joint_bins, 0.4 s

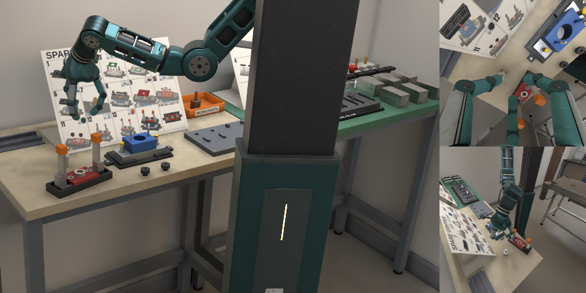R joints -86 30 80 -29 -82 -136, 167 498 157, 1 -1 -100, -78 -63 0, 44, tips 0 -30 152, 26 15 152, -26 15 153. Torso joints 836. Base. Camera -1447 372 821, 90 -14 -42, -12 -99 8

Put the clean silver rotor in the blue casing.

122 152 53 123 175 150 76 128 128 128 128 128 128 128 128 128 128 128 128 128
